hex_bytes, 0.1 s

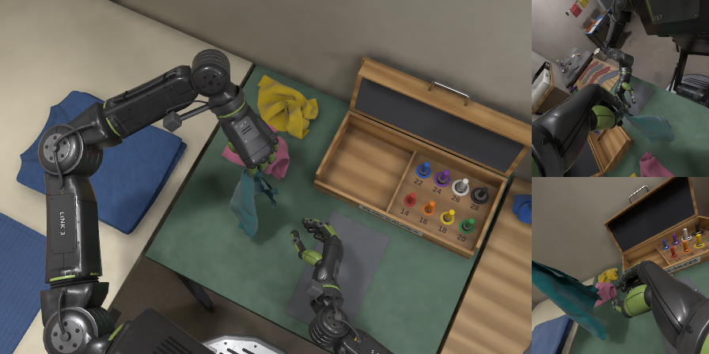R 16 1355 380, -63 37 69, 73 -1 68, 18, tips 16 33 123, 21 65 125, 4 66 125, -13 66 122, -28 68 110. L -81 1178 461, 1 100 -1, -62 2 79, 0, tips 15 -56 120, 24 -57 127, 5 -39 121, -13 -47 122, -27 -49 109. Base. Camera 2371, -4 94 35, 100 4 0

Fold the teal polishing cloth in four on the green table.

7EC8048567EE808809E57800800800800800800800800800800800800800800800800800800800800800FFF800800800800800800800800800800800800800800800800800800
